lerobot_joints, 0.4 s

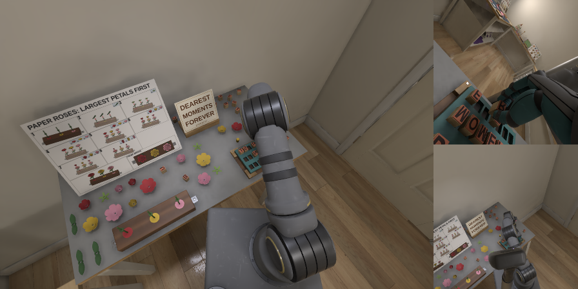R joints -19 57 -26 81 3 90 143, 411 -45 69, -21 4 -98, -86 -48 17, 15, tips 13 25 104, 20 52 106, 6 53 105. Torso joints 578. Base. Head 1 57. Camera 10 160 737, 54 1 -84, 1 -100 0
{"j1.pos": -19.3, "j2.pos": 56.7, "j3.pos": -26.2, "j4.pos": 81.1, "j5.pos": 3.2, "j6.pos": 89.9, "j7.pos": 142.6, "grip.pos": 19, "thumb_x.pos": 12.7, "thumb_y.pos": 24.9, "thumb_z.pos": 104.4, "index_x.pos": 20.2, "index_y.pos": 52.3, "index_z.pos": 105.8, "middle_x.pos": 5.7, "middle_y.pos": 53.4, "middle_z.pos": 105.2, "t1.pos": 578.3, "forward.pos": 0.0, "left.pos": 0.0, "turn_left.pos": 0.0, "pan.pos": 0.8, "tilt.pos": 57.2}

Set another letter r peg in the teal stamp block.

{"j1.pos": -19.1, "j2.pos": 59.1, "j3.pos": -25.9, "j4.pos": 80.4, "j5.pos": 4.4, "j6.pos": 88.5, "j7.pos": 144.2, "grip.pos": 1, "thumb_x.pos": 14.4, "thumb_y.pos": 38.4, "thumb_z.pos": 100.4, "index_x.pos": 18.6, "index_y.pos": 45.4, "index_z.pos": 103.5, "middle_x.pos": 5.2, "middle_y.pos": 47.9, "middle_z.pos": 103.2, "t1.pos": 578.4, "forward.pos": 0.0, "left.pos": 0.0, "turn_left.pos": 0.0, "pan.pos": 0.8, "tilt.pos": 57.2}
